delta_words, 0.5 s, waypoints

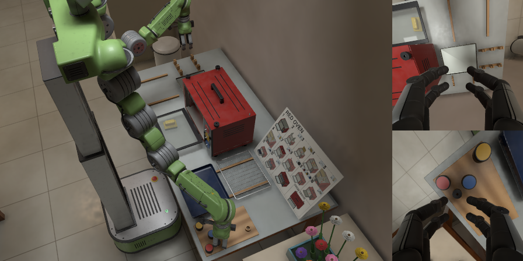R 43 1374 560, -1 100 0, 20 0 98, 34, tips 19 -25 147, 18 25 146, -18 25 146, -18 -25 146. L -104 1103 1508, 0 100 0, -21 0 98, 34, tips 19 25 146, 18 -25 147, -18 -25 146, -18 25 146. Base. Camera 1442, -3 77 64, 100 5 0

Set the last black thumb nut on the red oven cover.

R right 1 down 52 away 2 ccw 1 tipright 1 open 1t500501500i500499500m500500500r500501500 L right 2 down 1 near 1 ccw 2t500501500i500500500m500499500r500501500 B500500500
